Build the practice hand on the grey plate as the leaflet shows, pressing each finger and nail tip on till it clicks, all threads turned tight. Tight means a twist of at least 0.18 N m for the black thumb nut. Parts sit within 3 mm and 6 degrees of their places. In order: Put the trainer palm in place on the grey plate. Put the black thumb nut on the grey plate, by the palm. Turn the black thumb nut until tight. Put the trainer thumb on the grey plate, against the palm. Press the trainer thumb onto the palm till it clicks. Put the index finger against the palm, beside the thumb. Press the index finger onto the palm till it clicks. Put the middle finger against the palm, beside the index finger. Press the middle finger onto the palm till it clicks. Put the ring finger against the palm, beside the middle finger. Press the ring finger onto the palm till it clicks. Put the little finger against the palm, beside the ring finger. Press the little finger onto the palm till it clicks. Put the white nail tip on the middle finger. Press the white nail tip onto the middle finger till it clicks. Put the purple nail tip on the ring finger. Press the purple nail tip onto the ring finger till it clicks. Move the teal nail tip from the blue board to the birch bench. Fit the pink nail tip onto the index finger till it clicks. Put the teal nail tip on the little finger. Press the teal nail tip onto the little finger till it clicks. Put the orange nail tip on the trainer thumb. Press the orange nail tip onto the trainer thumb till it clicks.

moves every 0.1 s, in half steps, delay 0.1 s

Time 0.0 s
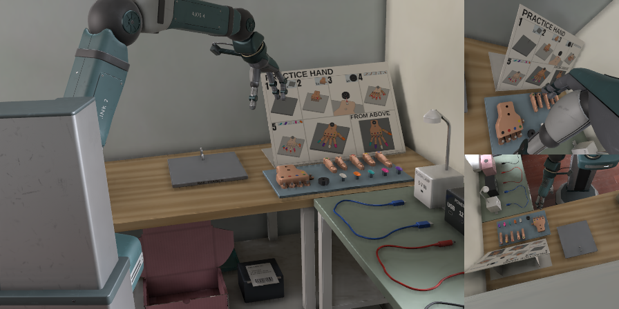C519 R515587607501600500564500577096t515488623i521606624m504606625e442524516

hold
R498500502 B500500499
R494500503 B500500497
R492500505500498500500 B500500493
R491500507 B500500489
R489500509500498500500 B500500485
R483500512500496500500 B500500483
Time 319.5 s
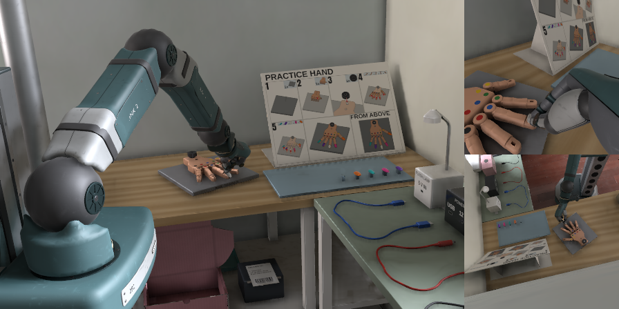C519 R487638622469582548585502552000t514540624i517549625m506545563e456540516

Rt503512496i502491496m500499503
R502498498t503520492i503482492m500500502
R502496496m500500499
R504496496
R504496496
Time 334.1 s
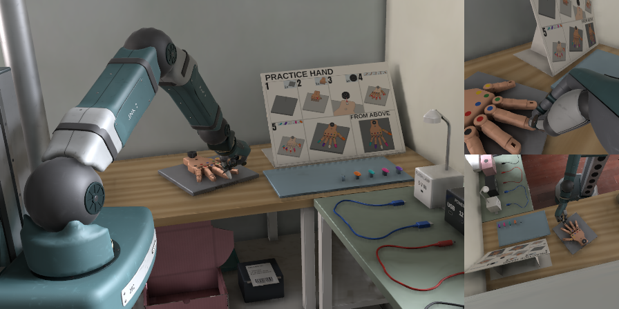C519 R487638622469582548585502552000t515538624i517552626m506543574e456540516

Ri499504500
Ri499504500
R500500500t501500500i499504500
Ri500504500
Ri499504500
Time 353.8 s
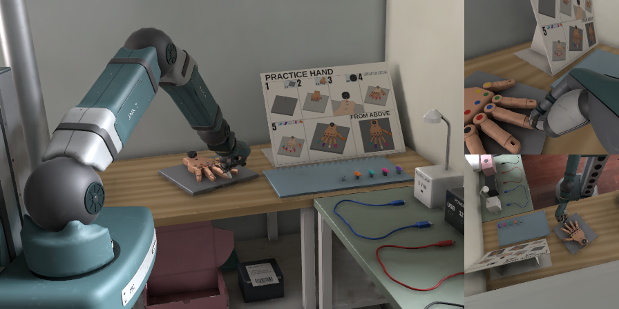C519 R487638622469582548585502552000t514538623i518550625m506544572e456539516

hold
R500502500t500503500
hold
hold
Rt500504499
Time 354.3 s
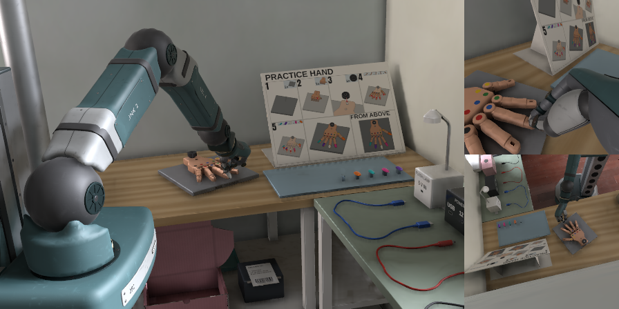C519 R487638622469582548585502552000t514538624i518550625m506544571e456540516

Ri499502500
Ri499501500
R500500502t501505500
hold
R500502502m500500501
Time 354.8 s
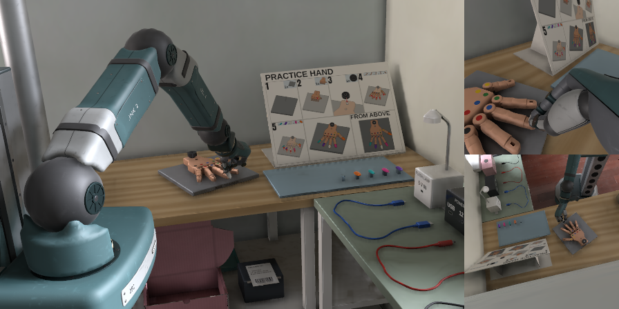C519 R487638622469582548585502552000t514539625i517550625m506544571e456540516

R498502502t501504499
Rm500500502
R500500502500500500500
R500500500
Rm500500501
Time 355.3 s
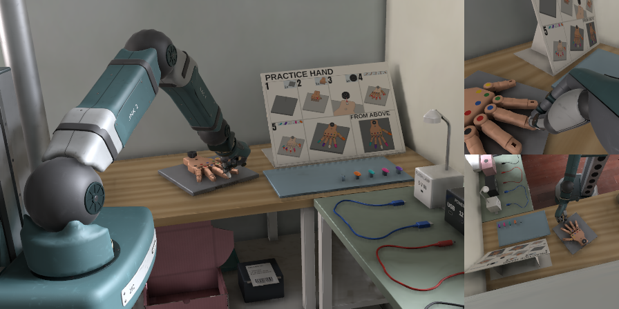C519 R487638622469582548585502552000t514539625i517550625m506544573e456540516

hold
hold
R498502500
hold
R498502500
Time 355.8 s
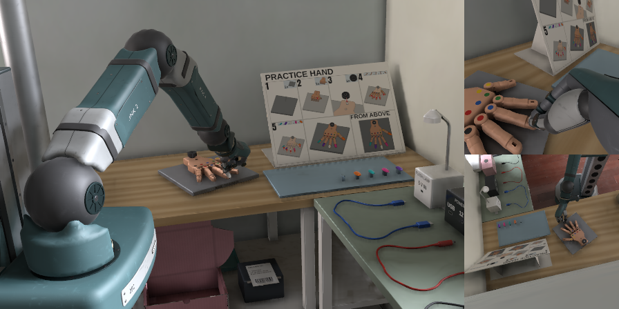C519 R486638622468582548585502553000t514539625i517550625m506544574e456540516

hold
hold
hold
R498502502
hold
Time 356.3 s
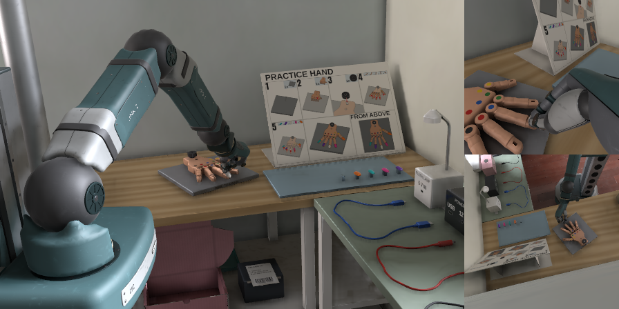C519 R486638622468582548585502553000t514539625i517550625m506544574e456540516

R498502502
hold
hold
hold
hold
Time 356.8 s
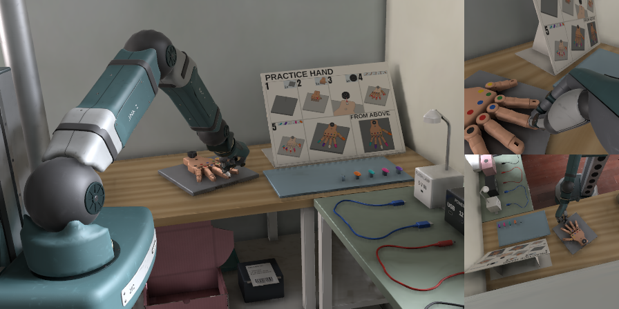C519 R486638623468582548585502553000t514539625i517550625m506544574e456540516

R500504500
hold
R500504500
hold
R500504500
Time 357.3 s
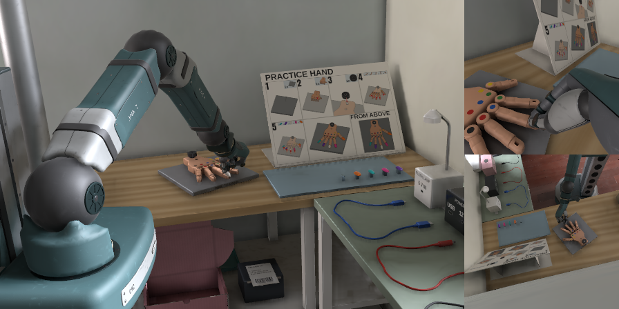C519 R486639623468582548585502553000t515539625i517550625m506544574e456541516

hold
hold
R500506500
hold
hold
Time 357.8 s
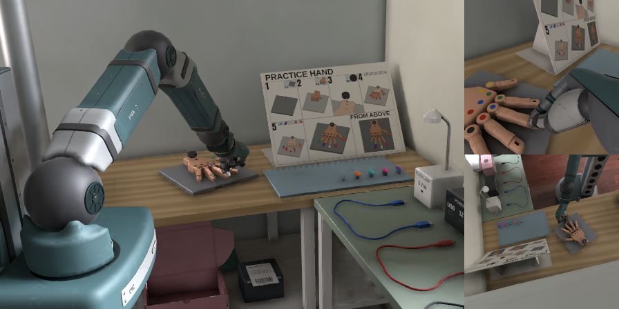C519 R486639623468582548585502553000t515539625i517550625m506544574e456541516

hold
hold
hold
R502508500
hold
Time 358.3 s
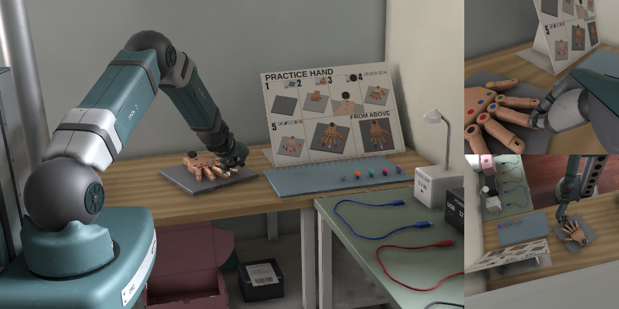C519 R486639623468582548585502553000t515539625i517550625m506544574e456541516

hold
R500510500t500505499
hold
hold
Rt501508499i500499500
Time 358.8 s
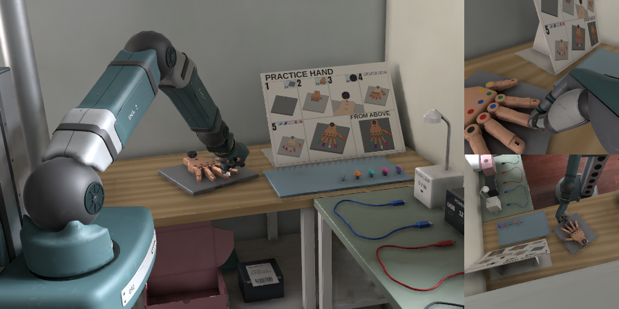C519 R486639623468582548585502553000t515538625i517549625m506544574e456541517

hold
Rm500500498
hold
hold
R502512500
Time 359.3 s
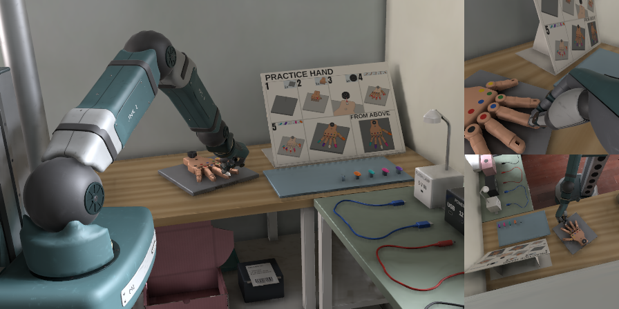C519 R485639623468582548585502553000t515540626i517551625m506544572e456541517

R504514500
hold
R502514500
R502516500t500504498i499499500
hold
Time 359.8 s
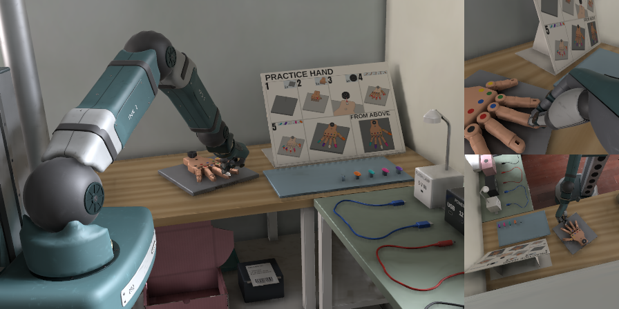C519 R485639623468582548585502553000t515540626i517551625m506544572e456541517

Rt500506498i500497499m500500501
hold
hold
R502512500496498498500
R502512502492494497500m500500499
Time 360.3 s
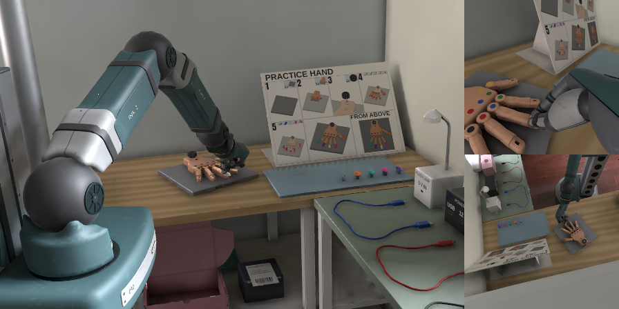C519 R486639623468582548585502553000t515539626i517550625m506544573e456541517

R502510502490492495500
R502510502489492493500
R502512502491492493500
R502512500491490493500
R502510502490490495500
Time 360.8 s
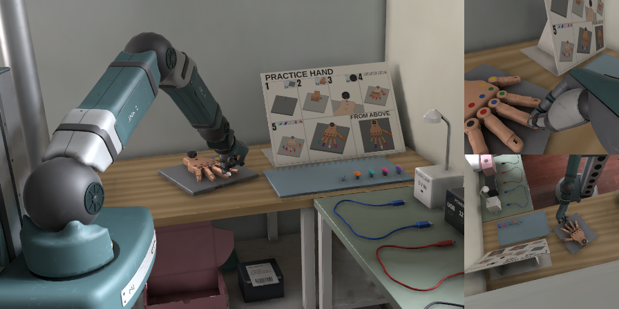C519 R486639623470587539581501559000t515539626i517549625m506544572e456542517

R502510502490492495500
hold
R502512498498498498500
R502512498
hold
R502512500498500500500
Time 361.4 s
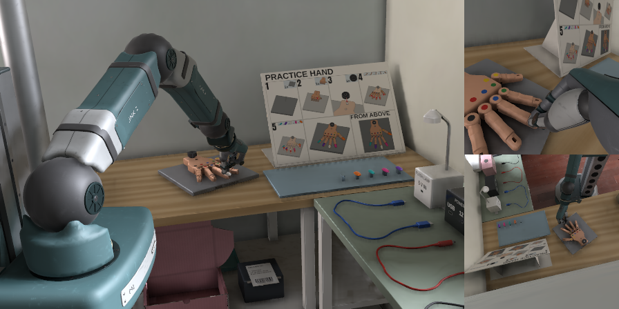C519 R485639623471589535578501562000t515539626i517549625m506544572e456542517

R504512500494500501500
R504512502490498503500
R504512502486498503500
R504510502486498503500
R504510502486498503500
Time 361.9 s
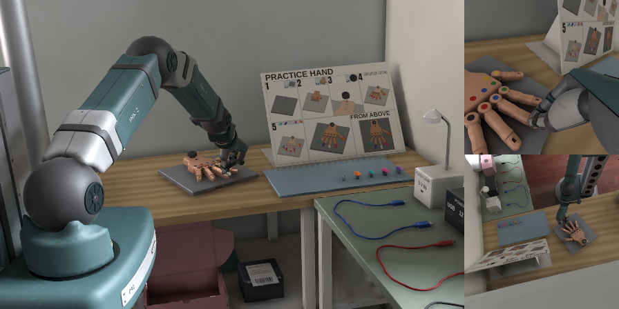C519 R486639624469591528577507563000t515538626i517549625m506544572e456544518

R504512502486498503500
R504512502486498503500
R504510502488498503500t500505499i500501501
R504510500
R504510498496500500500t500506499i500499500m500500501
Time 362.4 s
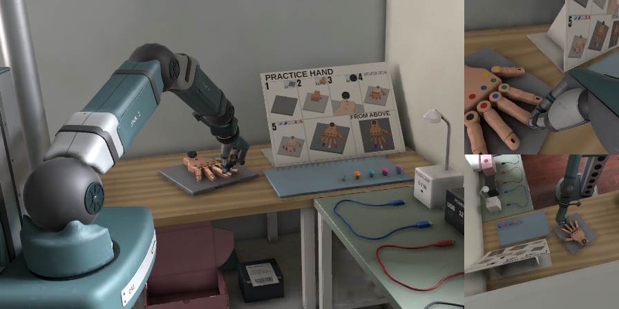C519 R486639624466592519576515563000t515539626i517551625m506544572e457547519

hold
Rt500505498
hold
R502500498
R502492498
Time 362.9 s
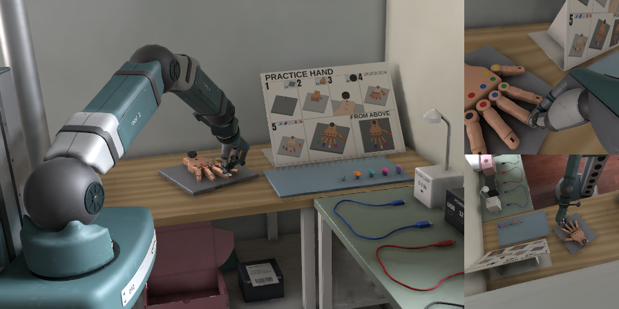C519 R486640624466592518576516563000t515540625i517552626m506544573e457548519

R504484496m500500499
R505476494
R511468487
R514464479498500498500
R518462472
